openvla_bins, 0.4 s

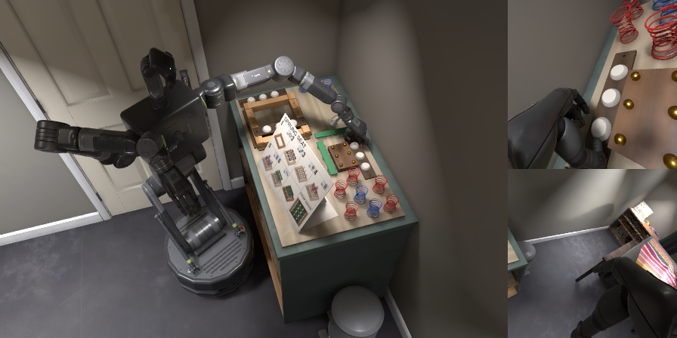R -218 96 1399, 8 61 79, 66 56 -50, 96, tips 15 -12 123, 21 106 124, 4 106 125, -13 107 122, -28 104 102. L 479 -127 2031, 8 61 79, -86 -36 36, 28, tips 16 -17 107, 16 -76 108, 6 -44 74, -10 -40 66, -21 -39 59. Base. Camera 1607, -8 -61 -79

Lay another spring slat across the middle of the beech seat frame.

128 128 128 128 128 128 255 128 128 128 128 128 128 128 128 128 128 128 128 128 128 128 129 139 142 128 128 129 74 128 128 128 128 128 128 128 128 128 128 128 128 128 128 128 128 128 128
